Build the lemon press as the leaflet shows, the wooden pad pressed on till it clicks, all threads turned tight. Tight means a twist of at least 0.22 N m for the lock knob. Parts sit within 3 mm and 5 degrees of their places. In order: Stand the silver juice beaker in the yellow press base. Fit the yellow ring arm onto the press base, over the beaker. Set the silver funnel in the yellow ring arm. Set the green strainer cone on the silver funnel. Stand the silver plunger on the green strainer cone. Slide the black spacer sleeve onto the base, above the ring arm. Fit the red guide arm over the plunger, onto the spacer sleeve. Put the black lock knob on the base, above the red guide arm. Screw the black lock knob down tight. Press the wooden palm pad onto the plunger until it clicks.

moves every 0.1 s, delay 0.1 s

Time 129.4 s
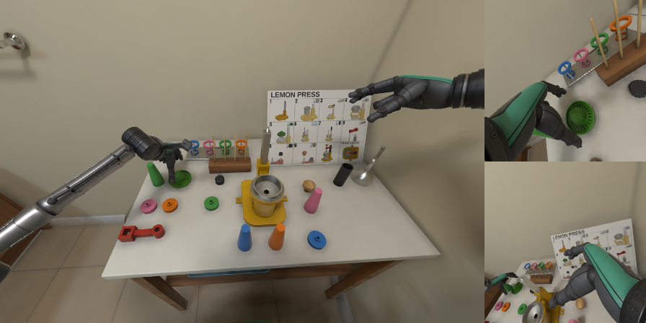C543 R571546351418556507509500600094t515492624i524601626m506601625r490540566l479539560e619567253 L442613365500600503508503400096t515510624i524398626m506396626r490460566l479461560e399573265

L501523500
L501524500
L501521500
R500499500 L501515500
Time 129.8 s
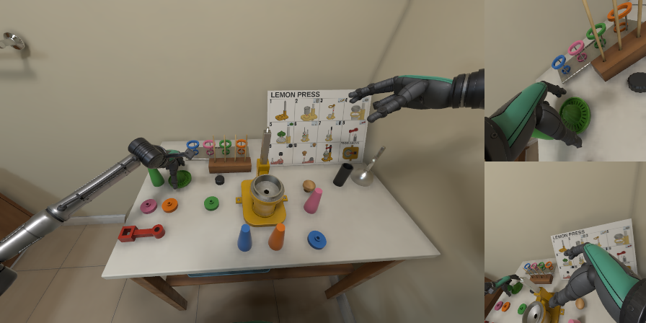C543 R571546351418556507509500600094t515492624i524601626m506601625r490540566l479539560e619567253 L442621365500600502508502400096t515510624i524398626m506396626r490460566l479461560e401576265

L500510499
hold
hold
hold
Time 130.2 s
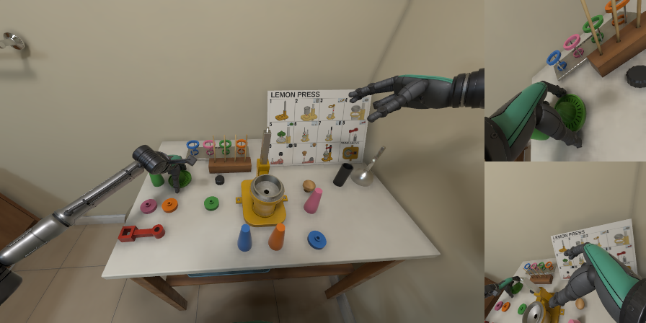C543 R571545351418556507509500600094t515492624i524601626m506601625r490540566l479539560e619567253 L442626365500600503508503400096t515510624i524398626m506396626r490460566l479461560e402577264

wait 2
L500500501t500493501i500503500m500504500
L499501501i500503500
Lt500494500
Lt500496500i500498499m501504500
